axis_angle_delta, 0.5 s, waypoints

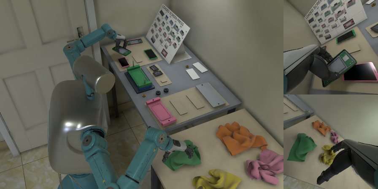R 474 -370 193, 0 0 -100, 100 0 0, 96, tips 15 -12 123, 21 106 124, 4 106 125. L 406 697 100, 0 0 -100, -80 -60 0, 50, tips 15 -15 125, 21 -79 125, 4 -82 125. Base. Camera 163 -1114 1318, 15 72 -68, 97 -23 -2

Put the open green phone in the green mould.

right position: 0.0 0.0 0.0; rotation: 0.31 -0.94 0.15 0.1
left position: 3.7 -15.1 4.2; rotation: -0.01 0.00 -1.00 12.8; gripper: 3.5; thumb: 0.1 -1.1 -0.1; index: 0.0 0.6 -0.1; middle: 0.0 0.4 -0.1
